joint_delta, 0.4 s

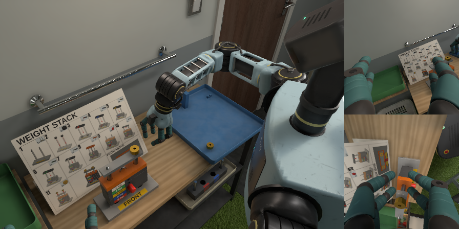R joints 80 46 -81 121 -107 87 97, 442 -117 222, 23 7 -97, -90 40 -18, 23, tips 18 -19 131, 19 20 131, -19 20 131, -19 -20 131. L joints 4 20 45 129 -89 83 -142, 443 321 417, 77 -63 -7, -62 -72 -32, 112, tips 19 66 131, 19 -66 131, -19 -66 131, -19 66 131. Torso joints 680. Base. Camera 190 451 871, 24 -71 -66, -94 -34 3

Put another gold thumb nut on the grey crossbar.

R449652419586401405119499i500501500m500500500r500499500 L500500500501499499501500 B500500500
